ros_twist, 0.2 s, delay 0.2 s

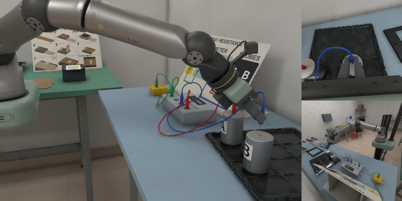R 680 -519 946, 69 -12 -71, -17 -99 0, 10. Camera 253 -1042 1192, 28 91 -32, 96 -29 0

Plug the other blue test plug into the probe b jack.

twist: {linear: {x: 0.002, y: 0.000, z: -0.004}, angular: {x: 0.00, y: 0.00, z: 0.00}}
gripper: {position: 0.000}
